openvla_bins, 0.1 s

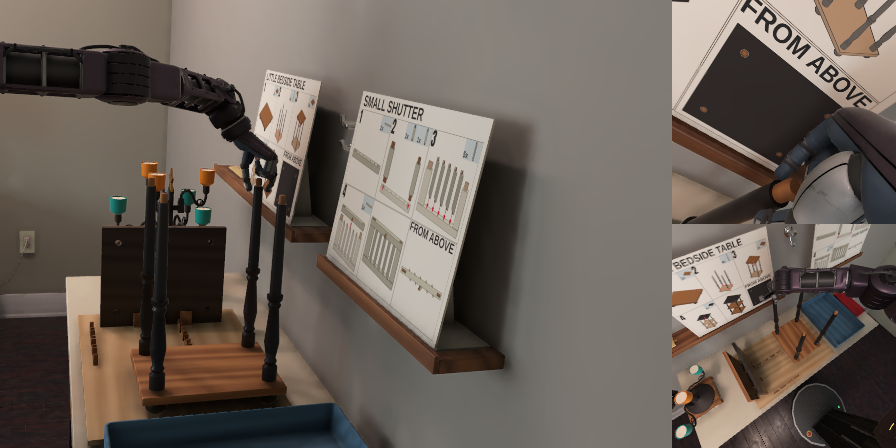R -161 -78 1549, -9 97 22, 99 5 15, 15, tips 11 20 105, 13 58 105, 5 37 57, -8 33 51, -18 33 46. Base. Camera 707, 9 -97 -23

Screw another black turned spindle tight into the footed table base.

128 128 128 131 94 120 54 128 128 128 128 128 128 128 129 128 128 128 129 128 127 128 128 128 128
